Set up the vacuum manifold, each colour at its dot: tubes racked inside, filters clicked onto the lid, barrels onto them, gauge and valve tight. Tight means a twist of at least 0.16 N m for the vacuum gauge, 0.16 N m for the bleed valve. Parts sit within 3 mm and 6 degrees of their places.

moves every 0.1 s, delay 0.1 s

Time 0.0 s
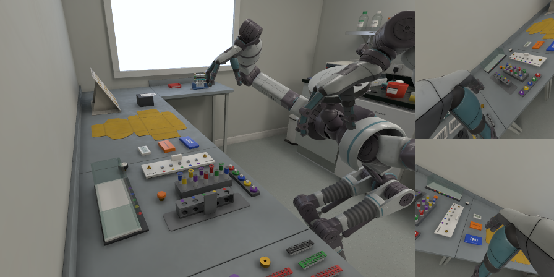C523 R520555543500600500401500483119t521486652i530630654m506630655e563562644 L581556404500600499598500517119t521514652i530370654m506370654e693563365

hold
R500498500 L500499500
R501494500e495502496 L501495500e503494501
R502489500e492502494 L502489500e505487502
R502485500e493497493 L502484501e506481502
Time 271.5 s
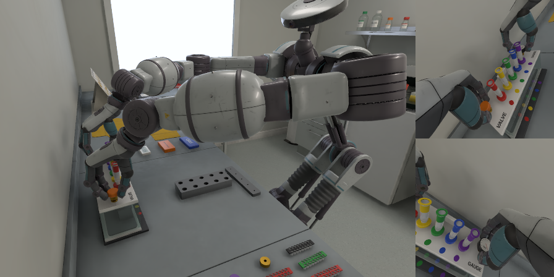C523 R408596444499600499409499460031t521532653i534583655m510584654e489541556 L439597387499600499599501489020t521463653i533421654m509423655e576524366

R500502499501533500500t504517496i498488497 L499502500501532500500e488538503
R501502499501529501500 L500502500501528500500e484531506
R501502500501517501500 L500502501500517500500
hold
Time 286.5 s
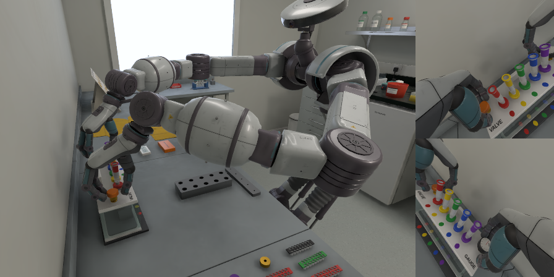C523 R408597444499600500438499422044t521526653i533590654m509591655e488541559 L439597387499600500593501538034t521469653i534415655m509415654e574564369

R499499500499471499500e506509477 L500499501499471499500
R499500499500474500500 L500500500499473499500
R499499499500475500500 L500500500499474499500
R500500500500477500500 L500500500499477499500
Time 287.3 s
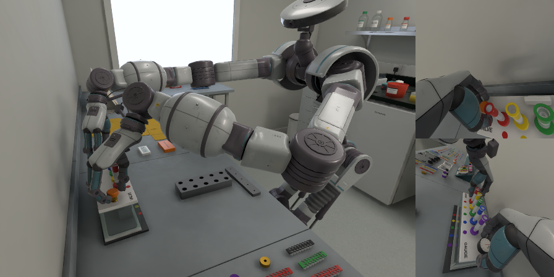C523 R408597444500600498497498400044t521526653i533590654m509591655e494545538 L439596387499600499551501586034t521469653i534415655m509415654e561567376

Rt500502500i500498500m500497499 Lt500497500i500502500m500502500
Rt500505500i500496500m500494499 Lt500495500i500505500m500504500
Ri500496500m500495500 Lt500495500m500504500
Rt500504500i500496500m500496500 Lt500496500i500505500m500501500
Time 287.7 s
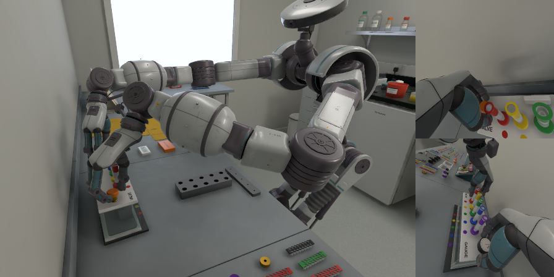C523 R408596444500600499497499400040t521527653i533588654m509588654e494545538 L439596387499600499551501586030t521467653i534417655m509417654e561567376

Rt500503500i500496500m500501500 L500500500t500496500i500505500m500499500
Rt500499500i500499500 Lt500496500i500501500
Rt500503500m500498500 Lt500499500i500502500m500501500
Rt501508498i500497499m500494499 Lt500495498i499504498m500504499
Lt501490497i499507498m500506498
Rt500506499m500496499
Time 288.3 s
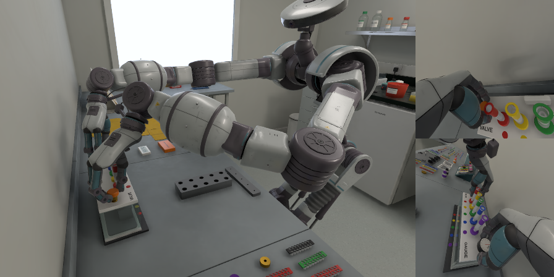C523 R408596444500600499497499400033t522532653i534585654m509585654e494545538 L439596387500600499551501586023t521463653i534421655m509418654e561567377

R500500500500503500500t500507499i499496500m500496499 L500500500500502500500t501491498m500504499
R499499500500512500500i499496499 L501500500500512500500i499505499
R500500501500521500500t501510498i499495499m499494498e487500543 L501500500500521500500
R501501501500525500500t501511498i499494499m499493498 L501500500500525500500
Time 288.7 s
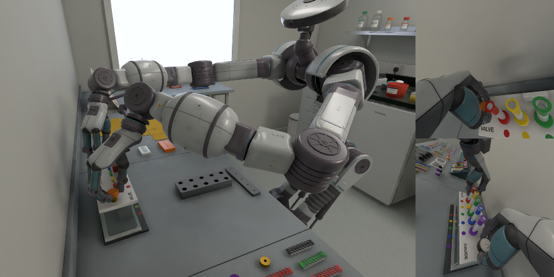C523 R408596444500600499485499401033t521532653i534585654m509585654e492546542 L439596387500600499561501580022t522462653i534421655m509419654e563567375

R501501501499525500500t501512497i499493499 L501500500500526501500t501490497i499507498
R500501501499527500500t501513497m500492498e494485527 L501501500501528501500t501488497m499505498e521495487
R500501501500531500500 L501501499501531500500i499508498e520489487
R500502501500533500500 L501500499501533500500
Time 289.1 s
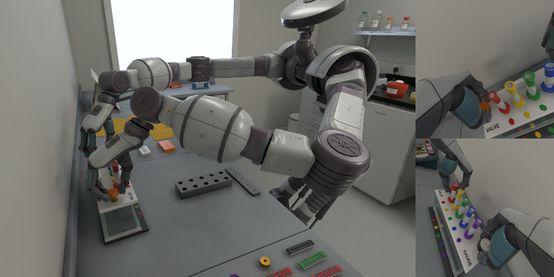C523 R408596444500600499449499414032t521533653i534585655m509584654e489542556 L439596387499600498586501550021t522461653i534421655m509419654e571566371

R500502500500533501500t501512497e499489502 L501500499501534501500
R500502500501535501500e501503495 L500501499501536501500
R500502500501537500500e502515486 L500501499501537500500
R499502500500538500500e504520480 L499501498501538500500
